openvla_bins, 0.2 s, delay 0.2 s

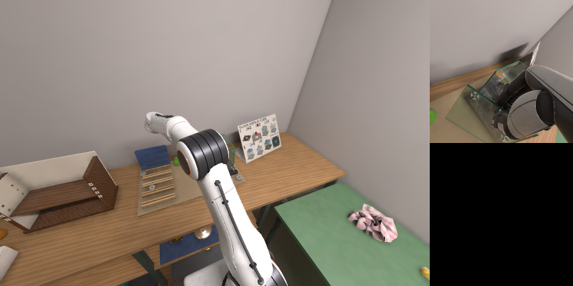R -180 36 895, 4 78 63, 71 -46 53, 0, tips 21 55 176, 33 76 178, 9 76 178, -14 61 80, -31 59 72. Base. Camera 791, 0 -81 -59

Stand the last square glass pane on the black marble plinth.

145 122 134 128 149 145 0 128 128 128 128 128 128 128 128 128 128 128 128 128 128 128 128 128 128
